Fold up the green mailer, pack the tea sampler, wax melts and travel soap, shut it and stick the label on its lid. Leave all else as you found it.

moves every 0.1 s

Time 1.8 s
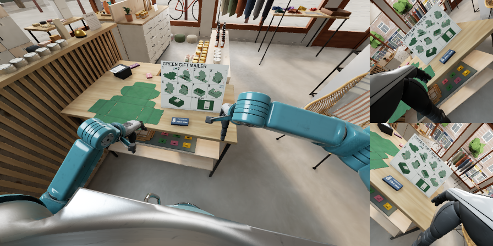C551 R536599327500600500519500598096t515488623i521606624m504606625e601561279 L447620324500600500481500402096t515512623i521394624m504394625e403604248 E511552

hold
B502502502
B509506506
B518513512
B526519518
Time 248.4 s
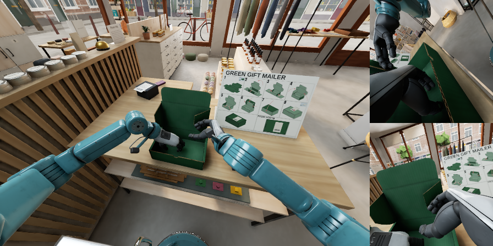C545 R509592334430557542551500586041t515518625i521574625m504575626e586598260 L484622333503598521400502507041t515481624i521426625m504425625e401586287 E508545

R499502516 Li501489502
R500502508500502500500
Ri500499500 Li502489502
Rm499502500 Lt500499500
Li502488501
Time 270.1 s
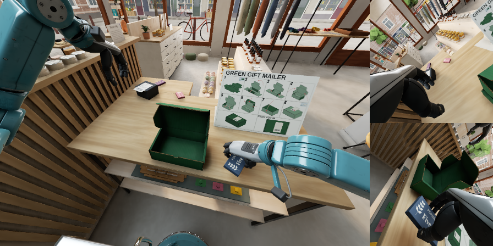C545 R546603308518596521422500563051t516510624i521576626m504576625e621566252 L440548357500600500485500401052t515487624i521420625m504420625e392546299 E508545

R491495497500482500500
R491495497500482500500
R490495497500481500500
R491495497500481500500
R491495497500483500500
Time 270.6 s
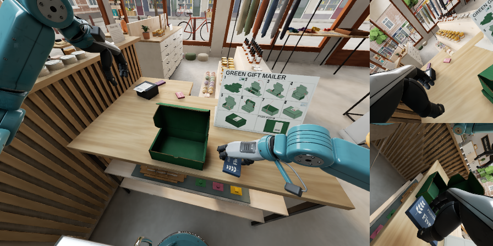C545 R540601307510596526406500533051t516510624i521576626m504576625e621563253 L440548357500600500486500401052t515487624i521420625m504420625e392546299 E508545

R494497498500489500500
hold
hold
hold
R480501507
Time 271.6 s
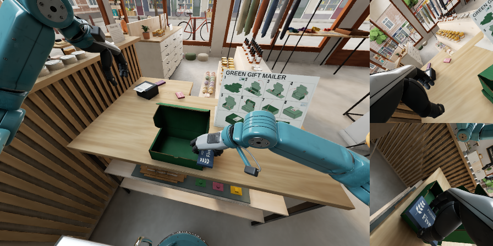C545 R518601314507596526403501524051t516510624i521576626m504576625e601569275 L440548357500600500486500401052t515487624i521420625m504420625e392546299 E508545

R457502524
R461503525
R465506525
R469511523t499511499i499493499m501496499
R480521515
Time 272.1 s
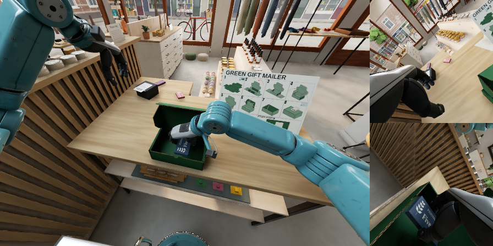C545 R495603328507596526403501524052t515510624i521576626m504576625e581570286 L440548357500600500486500401052t515487624i521420625m504420625e392546299 E508545

R493531507
R500535503
R501533501
R500526500
R501520500
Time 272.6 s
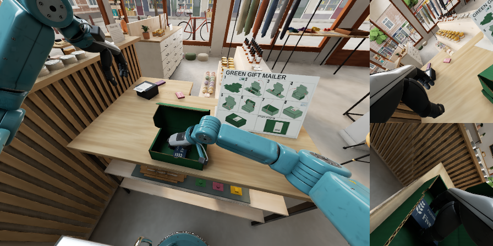C545 R493619330507596526403501524052t514510624i521576626m504576625e578577283 L440548357500600500485500401052t515487624i521420625m504420625e392546299 E508545

R501511500t501512499i500493499
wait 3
Rt501509499i500495499m500497499
Rt500503500i500498500m500499500
Rt500499500i500501500m500501500
Rt500499500i500501500
Rt500499500i500502500m500502500
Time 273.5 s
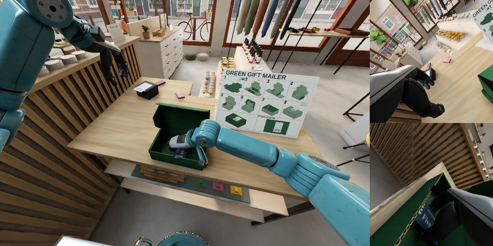C545 R493622330507596527403500524055t515507624i521577625m504577625e578578282 L440548357500600500486500401052t515487624i521420625m504420625e392546299 E508545

Rt500498500i500503500m500503500
Rt500495500i500508500m500508500
Rt500494500i500513500m500509500
Rt500498500i501514500
Rt500502500i501511499
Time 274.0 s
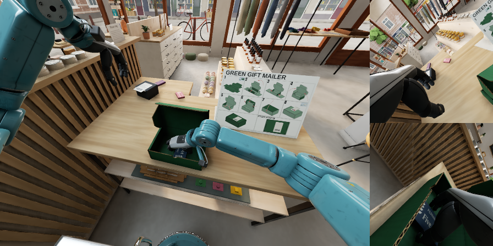C545 R493622330507596527403500524071t515503624i521590625m504587625e578578282 L440548357500600500486500401052t515487624i521420625m504420625e392546299 E508545

hold
hold
R499482500i500497501 L494496499500495499500t500506500i500494500m500494500e494494496
R500463499i500495501 L487493498501491499500t500510500i500490500m500490500e489489492
R501454497i500495501 L483490496501489498500e489490492
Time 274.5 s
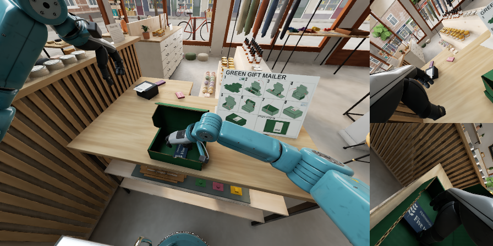C545 R493612330507596527403500524068t515505624i521590625m504587625e579575284 L437546357501600501494501400065t515493624i521413625m504413625e390543297 E508545

R506457494i500497500 L484491496501489498500e493493494
R519470486 L485491497500489498500e492492493
R533483477i500499500 L485491497501489498500e491489492
R542493471 L485491497501489498500e492491493
R545496472 L485491497501489498500e493490493
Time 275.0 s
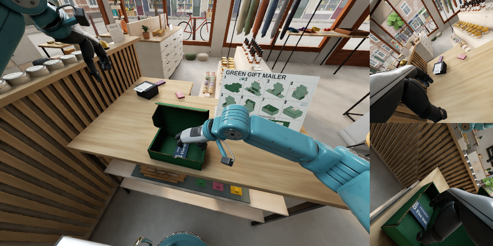C545 R505601321507596527403500524067t515505624i521588625m504587625e592570281 L430542355505600502512502401071t515496624i521410625m504410625e386539293 E508545

R547499475 L484491497500489498500e493490493
R549499478 L484491497500489499500e493489492
R551499480 L484491497501489499500e494491493
R551497483499502500500 L485491497501489498500e494491493
R548492490498507501500e536482462 L484492497500489498500e495492493
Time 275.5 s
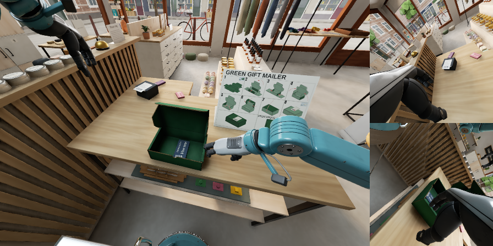C545 R533599308507596526403500526067t515505624i521588625m504587625e615566262 L421537354508600505534502406071t515496624i521410625m504410625e382533289 E508545

R544484499498513502500 L484491497501490498500e495491493
R536479507498516502500 L484491497501490498500e495492493
R528479511498518502500 L485491496501489498500e496492494
R523478514498518503500 L485491497500489498500e496491494
R522478515498518503500 L484491497500489499500e496491494
